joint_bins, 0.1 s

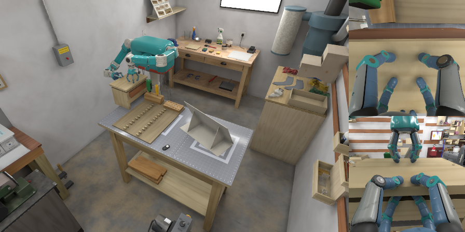R joints 19 35 -23 103 123 -55 60, 410 -91 1179, 5 100 3, 71 -2 -70, 22, tips 0 -17 122, 18 0 123, 0 18 122, -18 0 122. L joints 94 36 -78 100 98 -85 -54, 411 57 1199, 0 -1 -100, 72 69 0, 55, tips 0 35 123, 34 0 123, 0 -34 123, -34 0 123. Torso joints 649. Base. Camera 1641 1237 2123, -67 -39 -63, -51 86 0

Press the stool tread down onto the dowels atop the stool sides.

128 128 128 127 128 127 128 13 128 128 128 128 128 128 128 128 128 128 128 128 127 128 128 128 127 128 128 113 128 128 128 128 128 128 128 128 128 128 128 128 128 128 128 128
